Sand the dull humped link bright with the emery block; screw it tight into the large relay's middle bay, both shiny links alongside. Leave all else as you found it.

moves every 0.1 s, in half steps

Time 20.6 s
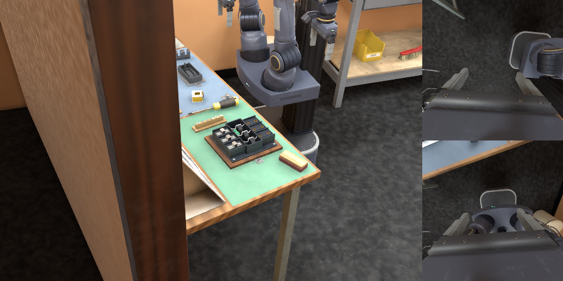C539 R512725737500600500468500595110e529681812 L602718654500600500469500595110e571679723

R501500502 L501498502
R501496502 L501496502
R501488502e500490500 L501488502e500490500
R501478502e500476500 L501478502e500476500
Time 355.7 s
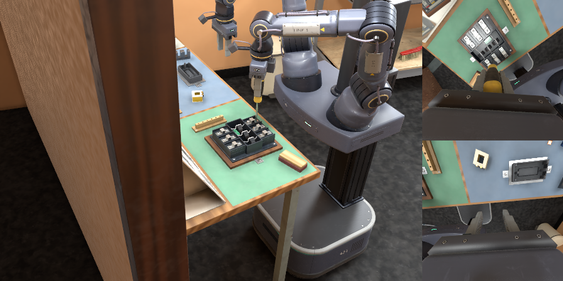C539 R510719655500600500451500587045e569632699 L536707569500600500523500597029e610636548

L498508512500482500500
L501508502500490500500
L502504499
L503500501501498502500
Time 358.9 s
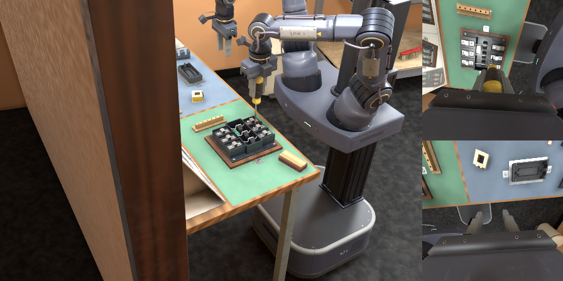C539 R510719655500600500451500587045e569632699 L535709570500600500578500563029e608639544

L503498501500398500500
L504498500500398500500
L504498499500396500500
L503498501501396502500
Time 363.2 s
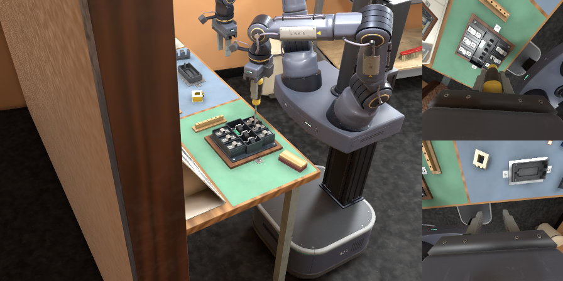C539 R510719655500600500451500587045e569632699 L535711570500600500561499579029e608638545

L500504500499604503500e492514475
L500504500501606502500
L502504499501604502500
L500504500501606502500
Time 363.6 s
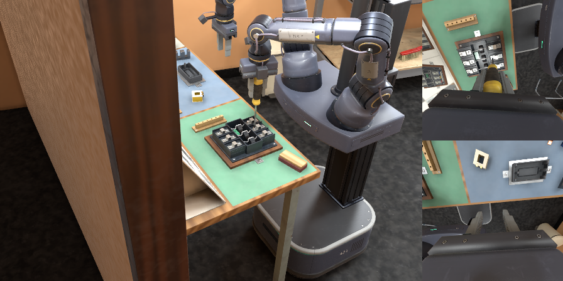C539 R510719655500600500451500587045e568632698 L535711570500600500599500512029e607641540

L500504500501604502500
L501504502501606502500
L503504501501604502500
L503504501501600502500e490524474
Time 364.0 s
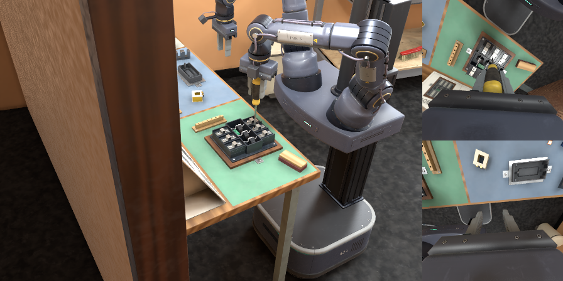C539 R510719655500600500451500587045e568632698 L535711570500600500579500438029e605644536

L503498501501564502500
L503490501501514502500
L503490501500460500500
L502494499500416500500
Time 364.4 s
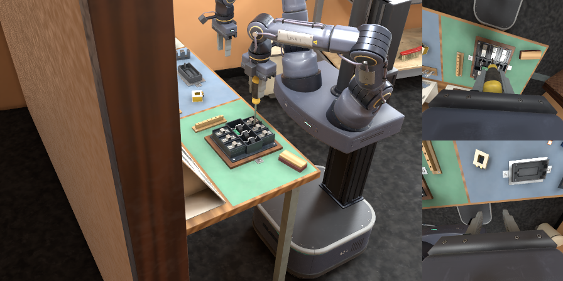C539 R510719655500600500451500587045e569632699 L535710570500600500569500428029e605645535

L502498499500398500500
L502498499500396500500
L504498499500396500500
L504498499500396500500
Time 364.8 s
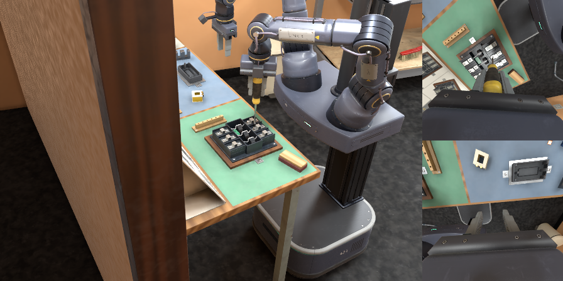C539 R510719655500600500451500587045e569632699 L535710570500600500600500497029e607641540

L504498500500396500500
L503498501500394500500
L503498501500394500500
L503498501500396500500
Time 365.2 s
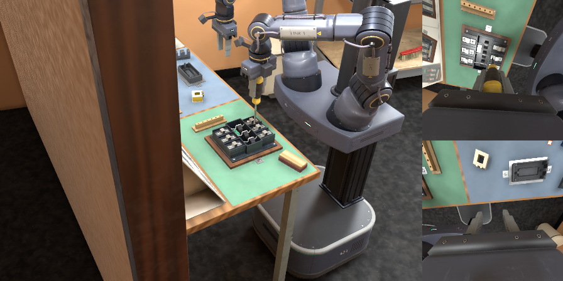C539 R510719655500600500451500587045e569632699 L535709570500600500571500570029e608638545

L503498501500396500500e503494512
L503498501500396500500
L503498501500398500500
L503498501500396500500
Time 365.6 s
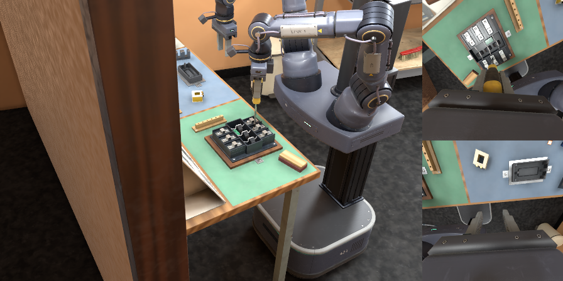C539 R510719655500600500451500587045e569632699 L535709570500600500500500600029e609636548

L503498501500394500500
L503498501500396500500
L503498501500396500500
L501500502498396501500
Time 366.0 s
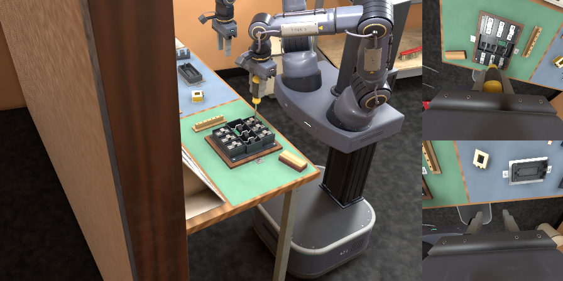C539 R510719655500600500451500587045e569632699 L535709571500600500429500570029e609634552

L501500502498396501500
L501498502500394500500
L502498499501396502500
L502498499501396502500
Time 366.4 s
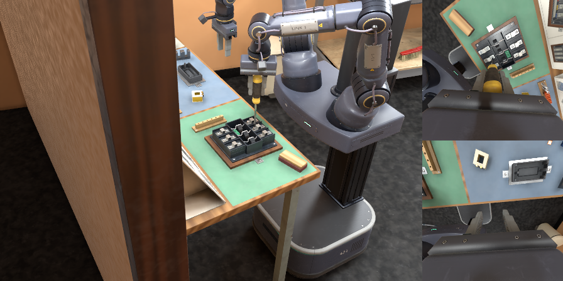C539 R510719655500600500451500587045e569632699 L535710571500600500400500498029e610633556

L500498500500396500500e499496509
L500498500500404500500
L502498499500442500500
L503498501500478500500
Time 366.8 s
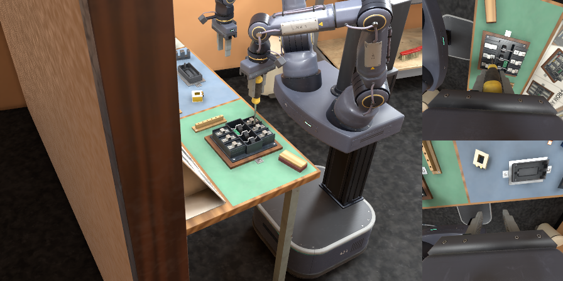C539 R510719655500600500451500587045e569632699 L535709571500600500422501437029e610632558

hold
hold
L502506499
L502512499500508500500
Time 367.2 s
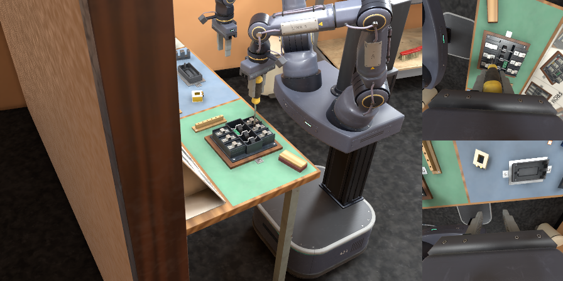C539 R510719655500600500451500587045e569632699 L535710571500600500423501436029e609632558

L503510501500544500500
L503504501501584502500
L504504500501600502500
L504504499501604502500
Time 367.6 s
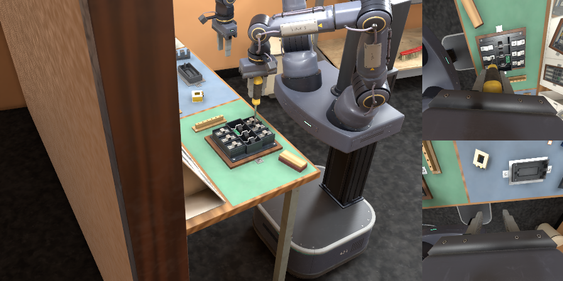C539 R510719655500600500451500587045e569632699 L535711571501600500401500483029e609633556

L504504499500604500500
L502504499500606500500
L504504499500606500500
L504504499500606500500
